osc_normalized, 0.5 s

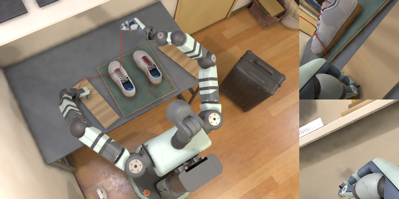R 634 -39 1245, 39 88 -26, 91 -41 0, 0, tips 10 35 106, 14 43 105, 5 37 57, -8 35 50. L 591 247 783, 0 1 -100, -20 98 1, 0, tips 12 -36 105, 14 -44 106, 6 -37 57, -8 -35 50. Base. Camera -30 280 2260, 27 -23 -94, -51 -86 6

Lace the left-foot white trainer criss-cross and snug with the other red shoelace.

[0.000, 0.000, 0.000, 0.000, 0.000, 0.000, 1.00, 0.000, 0.000, 0.000, 0.000, 0.000, 0.000, 0.000, 0.000, 0.000, 0.000, 0.000, 0.000, 0.000, 0.000, 0.000, 0.000, 0.000, 0.000, 0.71, 0.000, 0.133, 0.006, -0.014, -0.130, 0.014, 0.000, 0.001, 0.035, 0.000, 0.010, 0.037, 0.000, 0.000, 0.000]
